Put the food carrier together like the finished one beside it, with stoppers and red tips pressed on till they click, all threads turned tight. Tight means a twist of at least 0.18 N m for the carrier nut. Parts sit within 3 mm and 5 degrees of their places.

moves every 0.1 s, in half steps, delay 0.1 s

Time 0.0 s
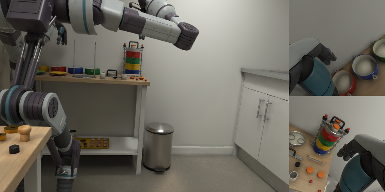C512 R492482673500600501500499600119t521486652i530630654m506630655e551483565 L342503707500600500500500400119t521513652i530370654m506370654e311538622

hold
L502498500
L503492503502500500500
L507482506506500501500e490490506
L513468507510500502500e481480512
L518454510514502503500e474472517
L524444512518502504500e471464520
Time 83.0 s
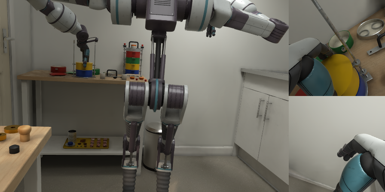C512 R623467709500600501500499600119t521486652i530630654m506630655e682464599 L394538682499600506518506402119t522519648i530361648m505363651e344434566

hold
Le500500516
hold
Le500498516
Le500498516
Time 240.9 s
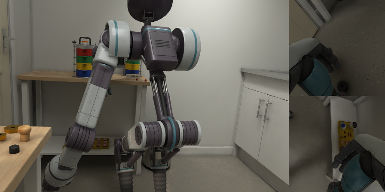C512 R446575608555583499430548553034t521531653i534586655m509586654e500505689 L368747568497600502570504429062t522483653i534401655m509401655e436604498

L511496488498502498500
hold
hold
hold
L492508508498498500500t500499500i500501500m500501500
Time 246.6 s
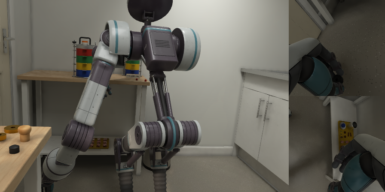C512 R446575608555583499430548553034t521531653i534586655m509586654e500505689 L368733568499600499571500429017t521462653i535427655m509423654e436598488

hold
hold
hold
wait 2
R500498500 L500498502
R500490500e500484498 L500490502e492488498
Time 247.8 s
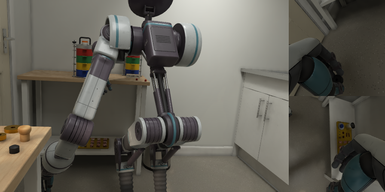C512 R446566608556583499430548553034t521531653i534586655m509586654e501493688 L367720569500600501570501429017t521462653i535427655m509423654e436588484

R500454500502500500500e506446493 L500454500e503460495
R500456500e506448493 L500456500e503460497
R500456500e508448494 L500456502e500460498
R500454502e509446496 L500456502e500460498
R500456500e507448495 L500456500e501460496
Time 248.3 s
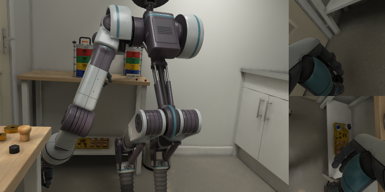C512 R446555608555583500430547553034t521531653i534586655m509586654e503481686 L367710569499600500570501429017t521462653i535427655m509423654e437580483

R500460500e507450495 L500458500e503462497
R500458500e507450495 L500456500e503462497
R500456500e507450495 L500456500t503485496i497509497e501460496
R500456500e507450495 L500458500e500460498
R500454502e507448495 L500456500e501460496
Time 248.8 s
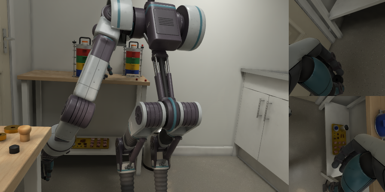C512 R446543608555583500430547553034t521531653i534586655m509586654e504468685 L367698569499600500570501429017t521462653i534426655m509423654e437570482

R500458502e507450495 L500458500e501462496
R500458500e507452495 L500458500e501462496
R500460500e505452495 L500460500e502462498
R500456500e507450495 L500456500e502460498
R500456500e507448495 L500456500e502458498
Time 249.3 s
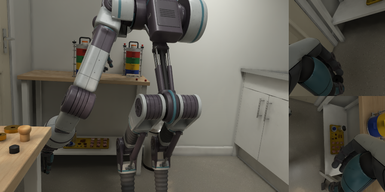C512 R446532608555583500430547554034t521531653i534586655m509586654e505455684 L368687569499600500570501429017t522462653i534426655m509423654e438560481

R500452500e508444494 L500452500e501456496
R500454500e508444494 L500454498e503458497
R500462498e508450494 L501462496e502460500
R500474498498500500500e506460493 L501474494e501466504
R500486498e505476497 L501486494e502478502
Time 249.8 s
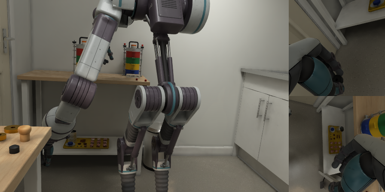C512 R446521608555583500430547553034t521531653i534586655m509586654e507441682 L368676569499600500570501429017t522462653i534426655m509423654e438549481

L501496494498500500500e502492500
R500500500 Le500500498
hold
hold
hold
R500486516502502509500e526512514 L497476514500502500500
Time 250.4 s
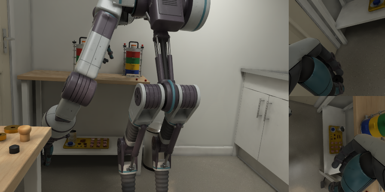C512 R446520608556583499430548553034t521531653i534586655m509586654e507438681 L368675568500600499570500429017t522462653i534426655m509423654e438546481

R503472533504506517500e550506526 L494450527500504500500
R505458550504508526500 L488424544500506500500
R506452557506510528500 L486410552500508500500
R503450558506510530500 L483400558500508500500
R503452558506512530500 L485400556500508498500
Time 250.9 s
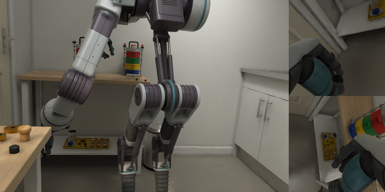C512 R446513617541591499426534558034t521531653i534586655m509586654e520437687 L366661576499600499568500426017t522462653i534426655m509423654e435543477

R504452562504512530500 L485400558500508498500
R506452565504512528500 L485402558500508498500
R511452570504512528500 L485402558502508500500
R516450575503514525500 L485400558502508500500
R521452581503514521500 L485400556500508500500
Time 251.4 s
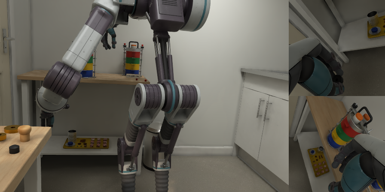C512 R446501633516599500427512567034t521531653i534586655m509586654e543433693 L362636590500600500562500422017t522462653i534426655m509423654e423537474

R523456581502514519500e595506505 L485400558500508498500
R525460579501514515500e591520504 L485402556500506498500
R529464580500514510500e582514498 L485400556500506500500
R533466581501514506500e577500497 L488398553500508500500e447482519
R535468582502514502500 L490396553500508500500e442478522
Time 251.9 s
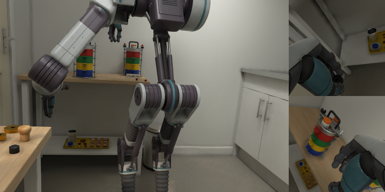C512 R452490654501600499435501576034t521531653i534586655m509586654e568435694 L358610605500600500557500418017t522462653i534426655m509423654e409531477

R535470580502514500500 L493396550500508498500e439476523
R535468580502514500500 L491394549500508498500e439472525
R535472580500514500500 L494396546500508500500e439472525
R535470580500514500500 L496394544500506500500t501485496i499509497m499507498
R532476567500512500500 L499392541500506500500
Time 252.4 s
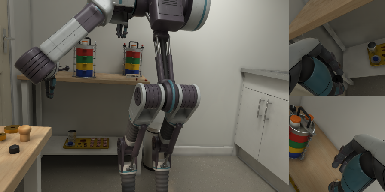C512 R462481677500600500446500584034t521531653i534586655m509586654e588432691 L356580619500600500551500414017t522462653i534426655m509423654e391524484

R523480552502508500500 L499390541500508500500
R512490527 L502392537500508500500
R504496509500502500500 L502392537500506498500
L505390534500506498500
L507388532500506500500
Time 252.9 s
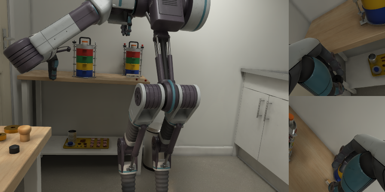C512 R466477686499600500450500587034t521531653i534586655m509586654e592432690 L356552629500600501546501411017t521462653i534427655m508424654e376515493

L509388531498506500500
L510390529498506500500
L510388527500506498500
L511390525500506498500
L513388525500506500500
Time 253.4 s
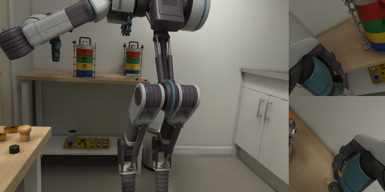C512 R466478686500600500450500587034t521531653i534586655m509586654e592432690 L359526636500600500541500409017t521462653i534427655m508424654e365505502

R500500500 L513388525500506500500
L515388526500506500500
L514390528500506498500
L521396535500508498500
L530406540500508498500
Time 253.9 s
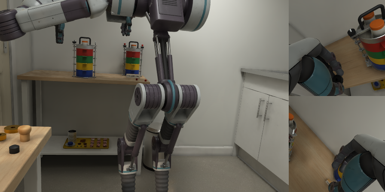C512 R466478686500600500450500587034t521531653i534586655m509586654e592432690 L363494643500600500536500407017t521462653i534427655m508424654e349479515

L527434533e467364517
L519466523500502500500e482396506
L515486516e491402494
L515488516502502498500
L513488515
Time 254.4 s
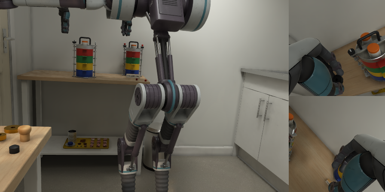C512 R466478686500600500450500587034t521531653i534586655m509586654e592432690 L368482650500600500533500405017t521462653i534427655m508424654e344444516

L513488515
L517490516
L515490516500502498500
L513488517
L523486526
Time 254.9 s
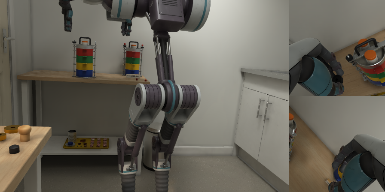C512 R466478686499600500450500587034t521531653i534586655m509586654e592432690 L372479653500600500532500405017t521462653i534427655m508424654e346424517

L544486541500504500500
L563486555
L575492568500504498500
L581498576502504498500
L585504579502504498500
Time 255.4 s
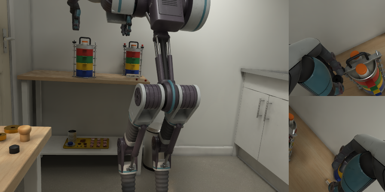C512 R466477686500600500450500587034t521531653i534586655m509586654e592432690 L384475664500600499529499404017t521462653i534427655m508424654e351399533

L587504577500504498500
L586506575500504498500t503485496i498509497e534454612
L580510571502504498500e530474603
L559528554e520490583
L536548533502502498500
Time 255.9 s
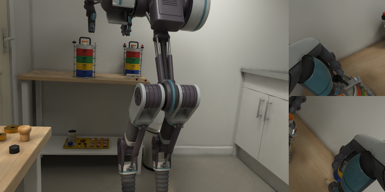C512 R466478686500600500450500587034t521531653i534586655m509586654e592432690 L408477686501600499526499403017t521462653i534427655m508424654e362382567

L513556515
L501554504
L498534500
L498512498500500500500
hold
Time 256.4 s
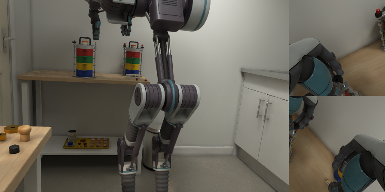C512 R466478686500600500450500587034t521531653i534586655m509586654e592432690 L411489689501600500525499403017t521462653i534427655m508424654e362385573

hold
L500500500
L498504502502500502500
L498508502503498505500
L500510500503498505500
